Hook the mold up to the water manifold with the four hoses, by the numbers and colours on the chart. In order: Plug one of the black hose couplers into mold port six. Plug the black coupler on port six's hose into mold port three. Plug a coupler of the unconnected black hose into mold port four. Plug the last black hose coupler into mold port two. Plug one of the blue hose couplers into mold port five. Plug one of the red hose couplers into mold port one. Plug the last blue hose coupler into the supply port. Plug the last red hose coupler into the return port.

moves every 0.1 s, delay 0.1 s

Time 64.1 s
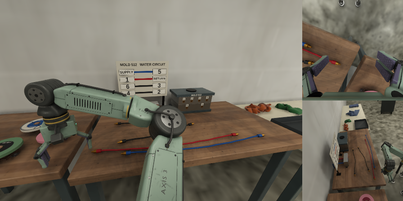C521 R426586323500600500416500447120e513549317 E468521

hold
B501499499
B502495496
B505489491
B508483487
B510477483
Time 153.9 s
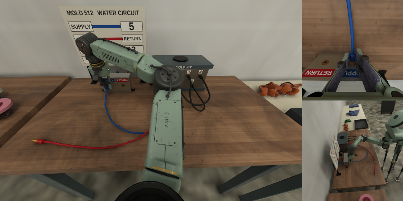C540 R438588383499597523400500496016e515549326 E498540

hold
R500500498499500500519
hold
hold
hold
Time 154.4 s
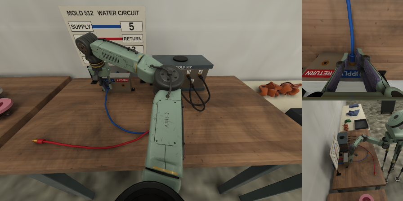C540 R438588382499597522400500496024e515549326 E498540

hold
hold
R500497497
R499491491
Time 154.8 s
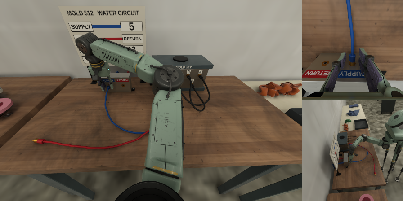C540 R438588382499598522400500496036e515549326 E498540

R496484481501498500500
R490479470501492500500e503486494
R485479464500487500500e502487494
R482484463500483500500e500491496
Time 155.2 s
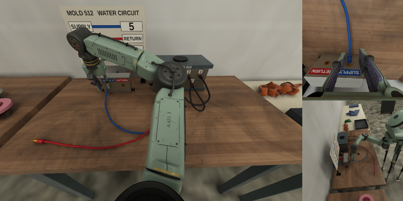C540 R435581373498597523401500489036e517546325 E498540

R481490466500482500500e498496499
R480493468499482500500e497499500
R480495469499482500500e495500501
R481496469500481500500
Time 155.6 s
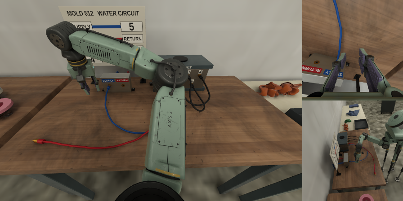C540 R427577359492597522407500464036e516543324 E498540

R481497469500481500500
R481498470500481500500
R481499472499481500500
R481500471499481500500e491502502
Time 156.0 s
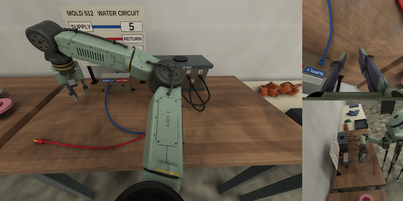C540 R419576346487597519420501440036e513544324 E498540

R481500471500481501500
R481500471500482501500
R480500471500481500500
R481501471500481500500
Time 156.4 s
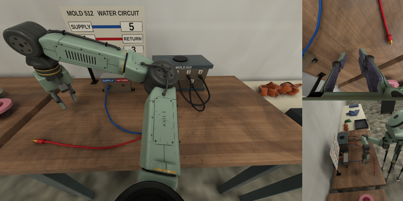C540 R411575334481597515438500421036e509545326 E498540

R480501470500481500500
R480501470500482500500e483502501
R479502469500482500500e481501500
R478503467499481501500e479504501
